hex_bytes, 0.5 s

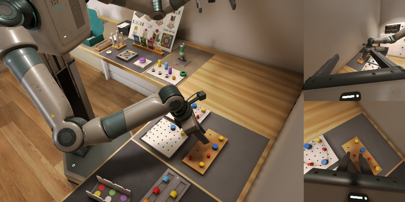R 160 665 508, 50 87 6, 11 0 -99, 36. L 258 315 923, -4 19 -98, -100 4 5, 128. Camera 719, -5 67 74, 100 7 0

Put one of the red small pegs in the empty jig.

7B1805894800800800B7F8008007FF800800800000
